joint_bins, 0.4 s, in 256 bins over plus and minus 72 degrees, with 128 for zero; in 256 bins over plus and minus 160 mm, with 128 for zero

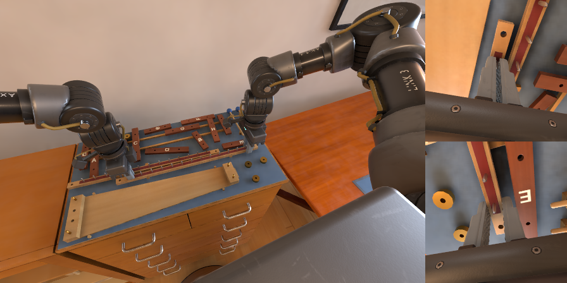R joints 104 43 -124 113 -64 1 -107, 470 -317 980, -1 0 -100, 99 -10 -1, 17. L joints 103 11 -118 99 -62 8 82, 508 97 995, 0 -1 -100, 100 -9 0, 3. Torso joints 827. Base. Camera 122 -30 1519, 60 -25 -76, -39 -92 0

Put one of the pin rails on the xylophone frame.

131 128 129 130 126 130 129 0 130 129 129 130 127 129 129 0 128 128 128 128
